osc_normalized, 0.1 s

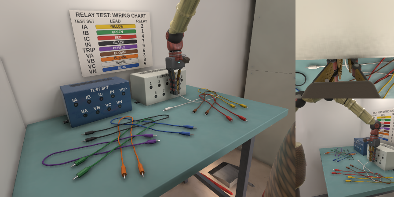R 718 -279 56, -1 0 -100, -10 -100 0, 11. Base. Camera 138 338 309, 76 -56 -32, -61 -79 -7

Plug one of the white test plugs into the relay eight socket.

[0.024, -0.005, -0.001, 0.000, 0.000, 0.000, 1.00, 0.000, 0.000, 0.000]
